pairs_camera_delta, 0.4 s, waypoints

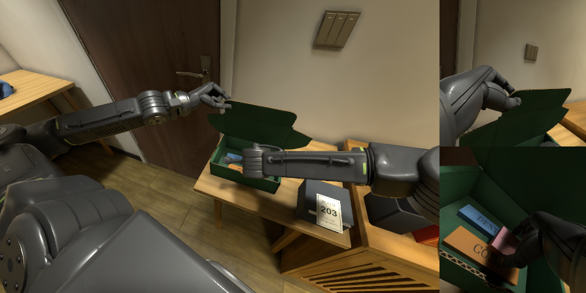R 121 62 580, 6 58 81, 36 -77 52, 26, tips 14 11 105, 14 63 105, 5 38 53, -9 36 47, -18 35 43. L 26 -122 454, 89 36 26, -32 93 -20, 0, tips 13 -33 104, 14 -44 105, 5 -38 53, -9 -36 47, -18 -35 43. Base. Camera 508, 0 -68 -73

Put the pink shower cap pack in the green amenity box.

R: position x=-1 y=+9 z=+10 rotation rx=+0.2 ry=-0.1 rz=+0.1 grip=-14 thumb thumb_x=+0 thumb_y=+17 thumb_z=-3 index index_x=+2 index_y=-18 index_z=-4 middle middle_x=+0 middle_y=+0 middle_z=+0 ring ring_x=+1 ring_y=-1 ring_z=+1 little little_x=+1 little_y=-1 little_z=+1 | L: position x=+1 y=+0 z=+0 rotation rx=+0.4 ry=+0.2 rz=-0.3 grip=+1 thumb thumb_x=-1 thumb_y=-8 thumb_z=-3 index index_x=+2 index_y=+8 index_z=-3 middle middle_x=+0 middle_y=+0 middle_z=+0 ring ring_x=+1 ring_y=+1 ring_z=+1 little little_x=+1 little_y=+1 little_z=+0 | base forward=+0 left=+0 turn_left=+0.0
